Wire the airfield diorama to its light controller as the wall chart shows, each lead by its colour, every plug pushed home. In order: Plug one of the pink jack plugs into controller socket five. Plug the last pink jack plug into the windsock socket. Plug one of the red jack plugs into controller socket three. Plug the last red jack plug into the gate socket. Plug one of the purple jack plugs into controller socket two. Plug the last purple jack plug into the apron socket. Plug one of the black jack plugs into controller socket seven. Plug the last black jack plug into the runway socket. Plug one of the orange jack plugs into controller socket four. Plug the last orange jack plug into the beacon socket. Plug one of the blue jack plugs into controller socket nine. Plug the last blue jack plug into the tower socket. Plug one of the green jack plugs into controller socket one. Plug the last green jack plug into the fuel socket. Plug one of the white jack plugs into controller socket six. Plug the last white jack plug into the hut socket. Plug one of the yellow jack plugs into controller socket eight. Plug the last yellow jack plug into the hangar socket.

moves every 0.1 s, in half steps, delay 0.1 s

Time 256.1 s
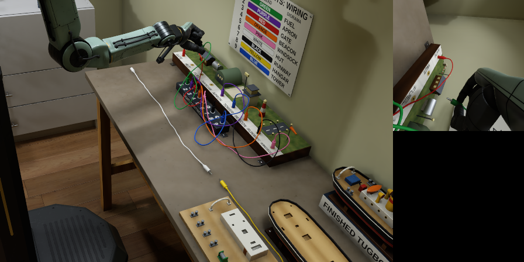C537 R524688639584549525477490597000t522544627i525567630m508554576r487551567e421651540

R528524503501490492500
R516520501
R504512501500498498500
R500504500
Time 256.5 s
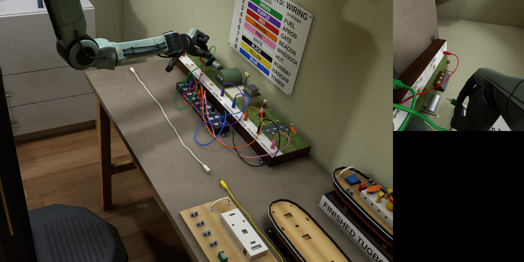C537 R528692640584545529473490596000t522543627i525567630m508554576r487551567e424650541

hold
hold
R502510500
R504520499
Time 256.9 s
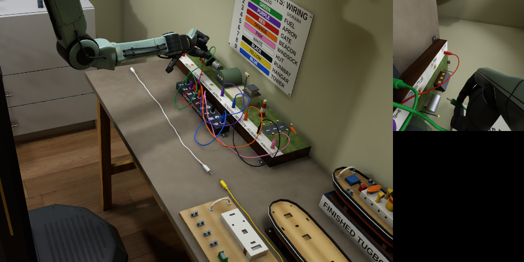C537 R528692640585545529472490596000t522544627i525567630m508554576r487551567e424650541

R506530499498498500500
R508538499
R508544499498500500500
R506546499
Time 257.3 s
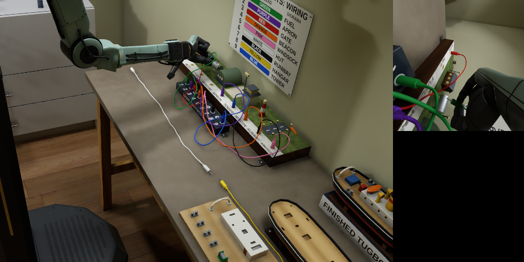C537 R530701639584545529472491596000t522544627i525567630m508554576r487551567e428649544

R504538501
R502528500t503517492i504483490
R500518500
R500512500
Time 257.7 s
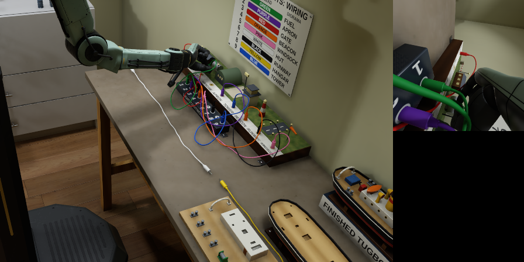C537 R531708639584545529472492596000t522544627i525567631m508554576r487551567e430648545

R500506500
R496504499
R486500502
R473500506
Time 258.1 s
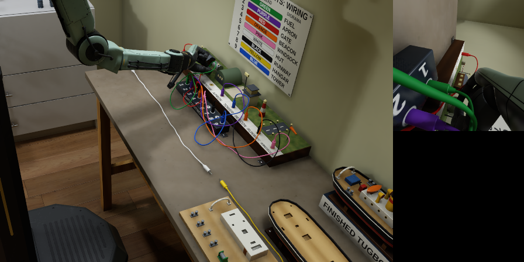C537 R530709639584545529472492596000t521544628i525567631m508554576r487551567e430648546

R468500507
R468500507
R468500507
R467500505
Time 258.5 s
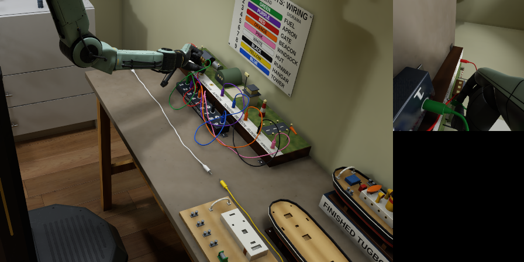C537 R522709641584545529472492596000t521544628i525567631m508554576r487551567e425650543

R467500505
R468500507
R468500507
R471498505
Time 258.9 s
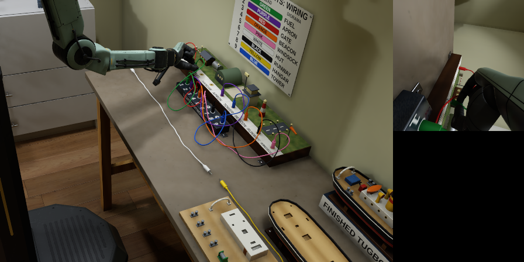C537 R515709642584545529472492596000t521544628i525567631m508554576r487551567e421651541

R485490504
R502484500
R525480496
R544480491
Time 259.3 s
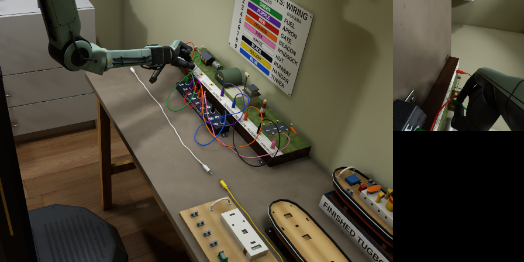C537 R514707643584545529472492596000t521544628i525567631m508554576r487551567e419651540

R552490490
R552504490
R542508491
R530508493
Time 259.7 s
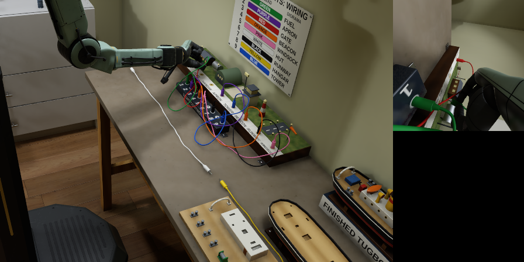C537 R525705641584545529472492596000t521544628i525567631m508554576r487551567e425650543

R515506496
hold
hold
R500502500
R500504498500500502500
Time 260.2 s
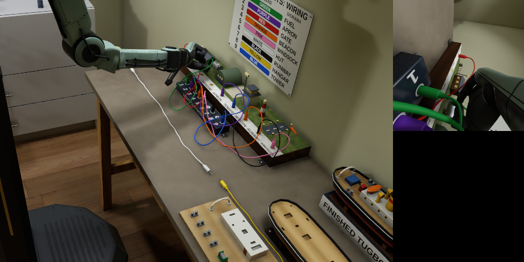C537 R528706640584545529472492596000t521544628i525567631m508554576r487551567e428649544

R500508498
R500510500500500502500
R500510500
R500510500
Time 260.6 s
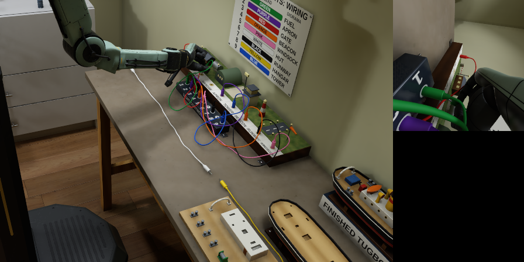C537 R528708640584546529472492596000t521544628i525567631m508554576r487551567e429649545

R500510500
R500506500
R498504498
R497504495
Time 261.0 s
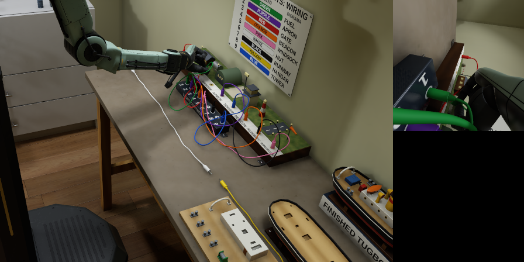C537 R528710640584546529472492596000t521544628i525567631m508554576r487551567e429649545

R495504493
R493506493500500502500
R493508495499500504500
R488508496499498504500
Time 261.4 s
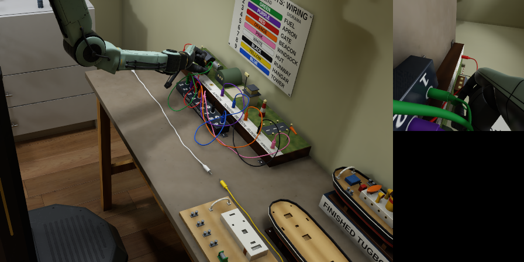C537 R528709639584547529472491596000t521544628i524567631m508554576r487551567e428649545

R486508498497498506500
R484508497497500506500
R483508495497500506500t504518491i504482489
R483508493497498508500
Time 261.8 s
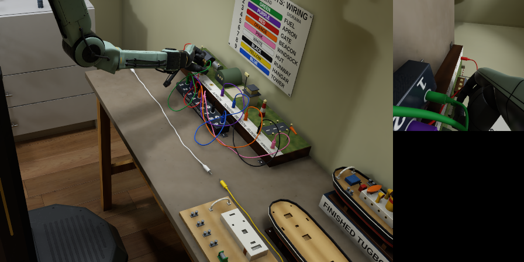C537 R526710639582550528472491596000t520544628i525567631m508554576r487551567e427649544

hold
hold
hold
R494506497
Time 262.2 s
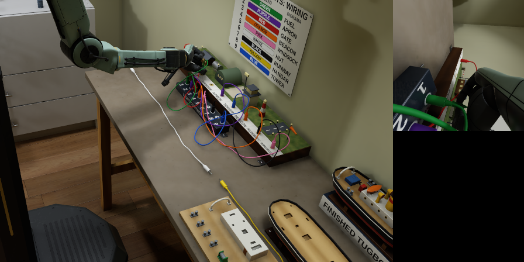C537 R525710639580552529472491595000t519544629i524567631m508554576r487551567e427649543

R494508497499500504500
R494512499499500508500
R494516499496498512500i504481488
R492518499496498512500
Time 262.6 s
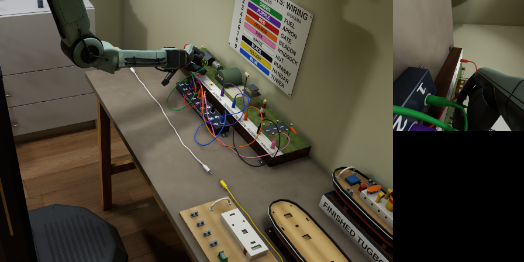C537 R524711639578555528472491596000t519544629i524567632m508554576r487551567e428649544

R494516497496500510500
R496518497497500508500
R500518498
R500518498
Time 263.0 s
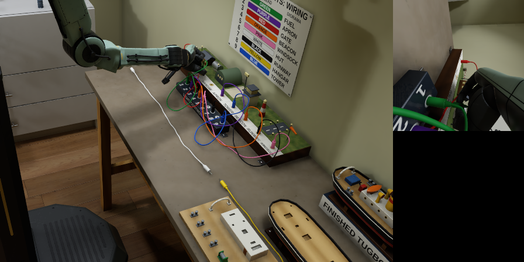C537 R524711639576559528472491596000t518544628i525567632m508554576r487551567e429649544

R500520500
R498522502
R496522501
R494524499
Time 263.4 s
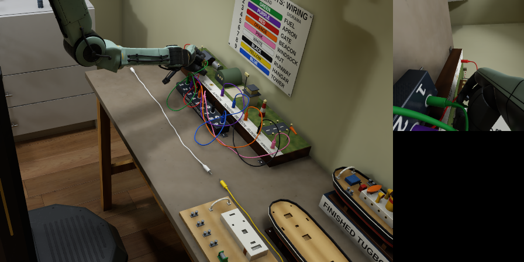C537 R525712639575559528472491596000t518544628i525567632m508554576r487551567e429649545

R492524499
hold
hold
R494510499
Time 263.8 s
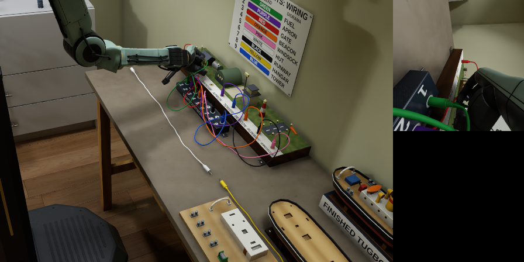C537 R524712638575559528472491596000t517544628i525567632m508554576r487551567e429649545

R494502499t507514493i503485490m500500502r500500502
R496498499t506504497i501496495m500499507r500498506
R496496499t504495500i499506498m500499510r500495509
R498492502496500499500t504493501i499509499m500501509r500497509
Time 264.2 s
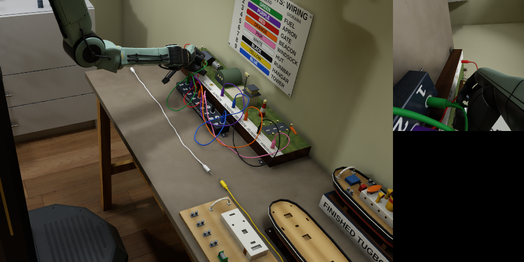C537 R524712638575560528472491596000t518544628i525567632m508553578r487551569e428649544

R504486503492500497500t503492501i498509500m500500507r500500507
R510484504490500496500t501495501i499505501
R510486504492500499500t500499500i499501500r500501502
R506492501496500499500i500499500
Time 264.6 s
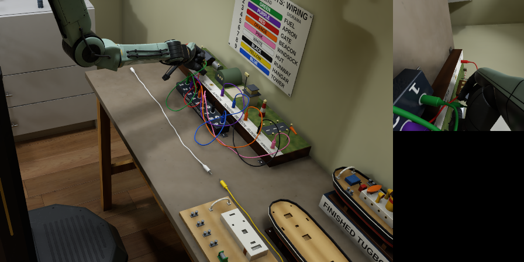C537 R525709639576560524472497596009t523536629i523577630m508553589r487549579e428649545

hold
hold
hold
Rt500501500i500498500
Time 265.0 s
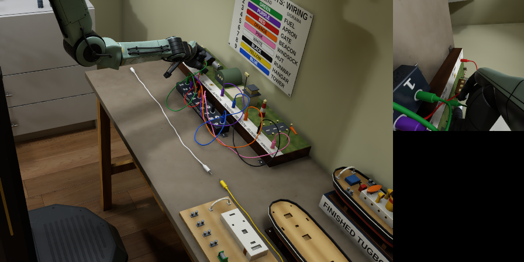C537 R525708639576560524472498596008t522537629i524576630m508553589r487549580e428649545

R500500502t500504500i501495500
hold
Ri501495500
Rt500502500i500495500
Rt500502500i500495500
